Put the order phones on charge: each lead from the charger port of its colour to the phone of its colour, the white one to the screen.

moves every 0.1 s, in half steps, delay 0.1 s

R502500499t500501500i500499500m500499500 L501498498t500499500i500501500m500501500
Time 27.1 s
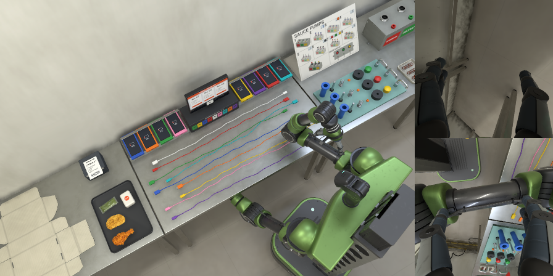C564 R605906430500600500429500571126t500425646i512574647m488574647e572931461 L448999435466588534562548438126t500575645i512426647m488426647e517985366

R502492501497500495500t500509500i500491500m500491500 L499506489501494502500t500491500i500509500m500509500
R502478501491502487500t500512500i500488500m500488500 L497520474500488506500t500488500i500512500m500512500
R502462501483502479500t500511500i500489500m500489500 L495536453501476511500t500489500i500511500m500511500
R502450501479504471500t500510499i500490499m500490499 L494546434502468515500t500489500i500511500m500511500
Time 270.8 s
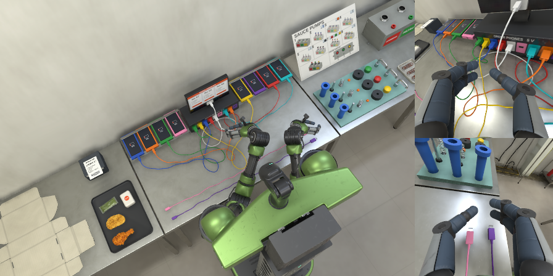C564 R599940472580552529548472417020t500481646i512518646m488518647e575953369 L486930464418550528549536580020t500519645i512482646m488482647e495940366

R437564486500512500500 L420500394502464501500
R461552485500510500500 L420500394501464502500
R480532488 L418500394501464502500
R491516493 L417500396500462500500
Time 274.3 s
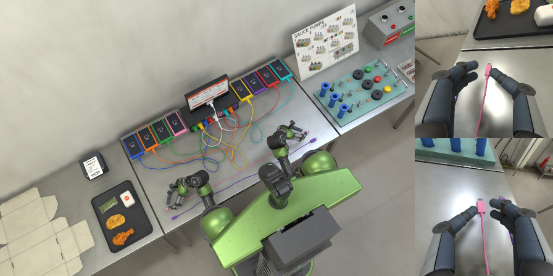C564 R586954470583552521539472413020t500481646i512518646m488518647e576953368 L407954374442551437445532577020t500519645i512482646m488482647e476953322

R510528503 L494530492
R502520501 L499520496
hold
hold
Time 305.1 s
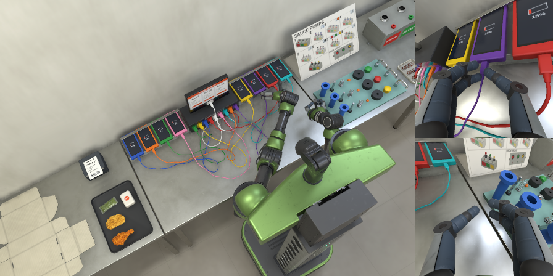C564 R605935504514552584596472501015t500483645i512516646m488516647e605953389 L539948530428553545570555547005t500508645i512482646m488490644e536913416

hold
hold
L493498502t500503499i500501500m500509497
L499498498t500514500i500499500m500490504
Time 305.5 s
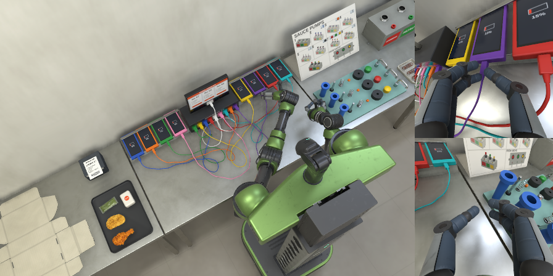C564 R605935504514552584596472501015t500483645i512516646m488516647e605953389 L539948530428553545570554547005t500509645i512482646m488490644e536912417

L499500496t500515500m500488504
L501496496t500514500i500499500m500485505
L503482488t500503500m500492502
L511464476t500497500m500500499
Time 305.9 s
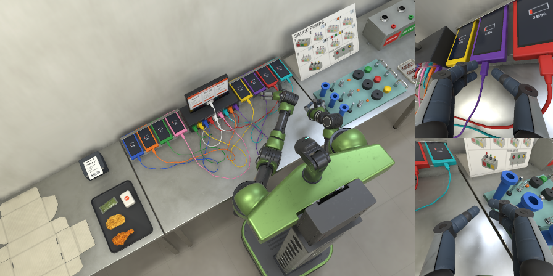C564 R605935504514552584596472501015t500483645i512516646m488516647e605953389 L539948530428553545569554547026t500524645i512482646m488479648e536913416

L523452457m500503499
L531446440m500504499
L540444426m500502500
L542444416
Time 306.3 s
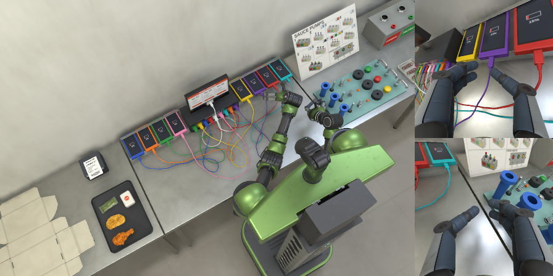C564 R605935504514552584596472501015t500483645i512516646m488516647e605953389 L543940523428553546570554547021t500520645i512482646m488481647e537917412

L543446412
L540448416
L534458431
L527470447
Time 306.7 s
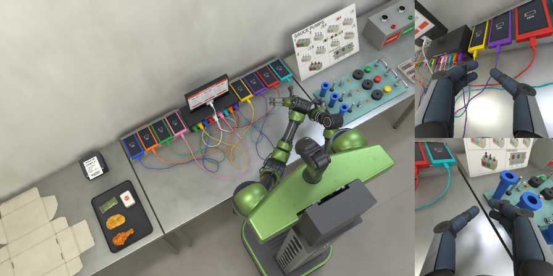C564 R605935504514552584596472501015t500483645i512516646m488516647e605953389 L551931508429553546570554547021t500519645i512482646m488482647e540924404

L515482469
hold
hold
hold
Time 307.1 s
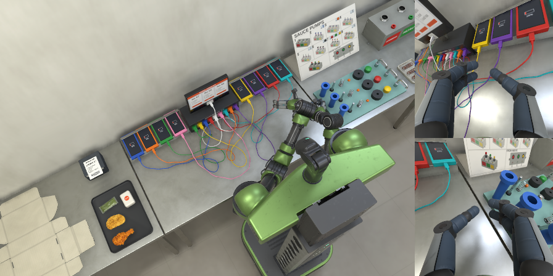C564 R605935504514552584596472501015t500483645i512516646m488516647e605953389 L554928503428553546570554547021t500519645i512482646m488482647e542925402

hold
hold
hold
hold
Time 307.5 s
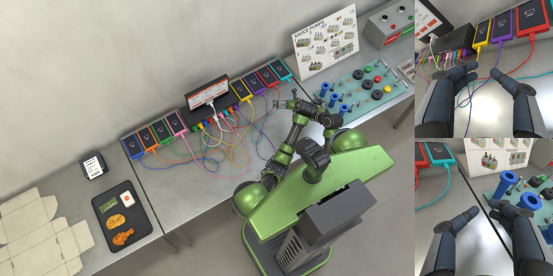C564 R605935504514552584596472501015t500483645i512516646m488516647e605953389 L554928503428553545570554547021t500519645i512482646m488482647e542925402

hold
hold
hold
hold
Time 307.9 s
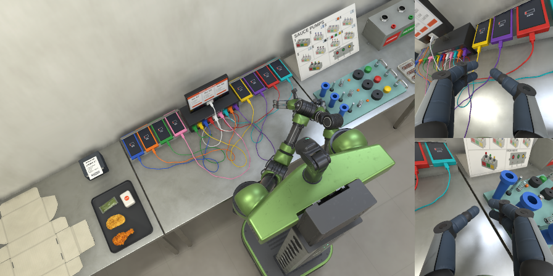C564 R605935504514552584596472501015t500483645i512516646m488516647e605953389 L554928503428553545570554547021t500519645i512482646m488482647e542925402

done
